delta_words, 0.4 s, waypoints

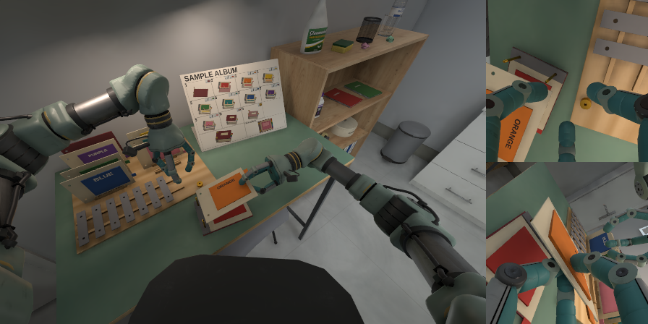R 4 463 345, -90 17 -39, -42 -50 76, 0, tips 0 -7 145, 9 6 146, -6 2 145. L -188 426 357, 10 97 -23, -96 16 24, 45, tips 0 31 147, 26 -15 147, -26 -15 147. Base. Camera 559, 0 73 68, 100 0 0

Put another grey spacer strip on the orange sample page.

R tipaway 0 open 17t500518488i474484480m524488481 L left 58 down 70 away 16 tipaway 8 ccw 36 tipleft 10 open 1t500500500i500500500m500500500 B500500500
